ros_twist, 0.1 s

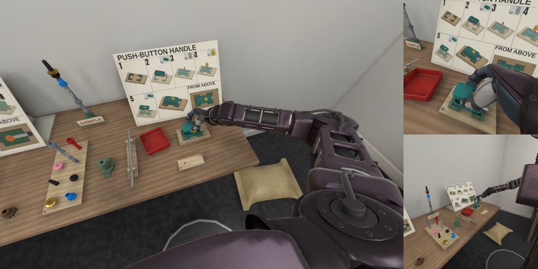R 521 -105 833, 3 56 -83, 100 -3 2, 31, tips 12 17 104, 21 60 106, 5 61 105, -9 36 47, -19 36 43. Base. Head -18 55. Camera 119 -25 1349, 54 -18 -82, -31 -95 0

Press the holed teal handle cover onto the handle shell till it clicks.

twist: {linear: {x: 0.005, y: 0.000, z: -0.031}, angular: {x: 0.00, y: 0.00, z: 0.00}}
gripper: {position: 0.016}
thumb: {thumb_x: 0.000, thumb_y: 0.000, thumb_z: 0.000}
index: {index_x: 0.000, index_y: 0.000, index_z: 0.000}
middle: {middle_x: 0.000, middle_y: 0.000, middle_z: 0.000}
ring: {ring_x: 0.000, ring_y: 0.000, ring_z: 0.000}
little: {little_x: 0.000, little_y: 0.000, little_z: 0.000}
cmd_vel: {linear: {x: 0.000, y: 0.000}, angular: {z: 0.00}}
head: {pan: 0.00, tilt: 0.00}
